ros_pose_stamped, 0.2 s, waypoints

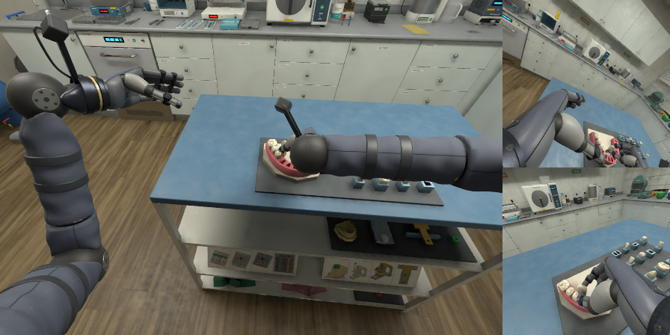R 613 -43 117, 48 46 -74, 71 -71 2, 8, tips 15 30 124, 15 60 126, 6 45 62, -10 43 56, -22 42 51. L 567 211 290, 26 -90 -35, -96 -29 5, 96, tips 15 12 123, 21 -106 124, 4 -106 125, -13 -107 122, -28 -104 102. Camera 130 8 524, 69 7 -72, 10 -100 0
right_pose: {position: {x: 0.6125, y: -0.0431, z: 0.1168}, orientation: {x: -0.861, y: -0.361, z: -0.333, w: 0.128}}
right_gripper: {position: 0.0078}
right_thumb: {thumb_x: 0.0150, thumb_y: 0.0300, thumb_z: 0.1245}
right_index: {index_x: 0.0155, index_y: 0.0604, index_z: 0.1258}
right_middle: {middle_x: 0.0062, middle_y: 0.0452, middle_z: 0.0621}
right_ring: {ring_x: -0.0097, ring_y: 0.0426, ring_z: 0.0560}
right_little: {little_x: -0.0219, little_y: 0.0417, little_z: 0.0510}
left_pose: {position: {x: 0.5666, y: 0.2106, z: 0.2896}, orientation: {x: 0.668, y: -0.476, z: 0.447, w: 0.357}}
left_gripper: {position: 0.0960}
left_thumb: {thumb_x: 0.0150, thumb_y: 0.0120, thumb_z: 0.1231}
left_index: {index_x: 0.0211, index_y: -0.1056, index_z: 0.1242}
left_middle: {middle_x: 0.0040, middle_y: -0.1062, middle_z: 0.1253}
left_ring: {ring_x: -0.0126, ring_y: -0.1069, ring_z: 0.1215}
left_little: {little_x: -0.0281, little_y: -0.1044, little_z: 0.1022}

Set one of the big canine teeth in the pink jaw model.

right_pose: {position: {x: 0.6127, y: -0.0430, z: 0.1006}, orientation: {x: -0.861, y: -0.361, z: -0.334, w: 0.128}}
right_gripper: {position: 0.0000}
right_thumb: {thumb_x: 0.0161, thumb_y: 0.0409, thumb_z: 0.1217}
right_index: {index_x: 0.0174, index_y: 0.0483, index_z: 0.1219}
right_middle: {middle_x: 0.0061, middle_y: 0.0447, middle_z: 0.0623}
right_ring: {ring_x: -0.0098, ring_y: 0.0425, ring_z: 0.0561}
right_little: {little_x: -0.0213, little_y: 0.0409, little_z: 0.0517}
left_pose: {position: {x: 0.5665, y: 0.2105, z: 0.2897}, orientation: {x: 0.668, y: -0.476, z: 0.447, w: 0.357}}
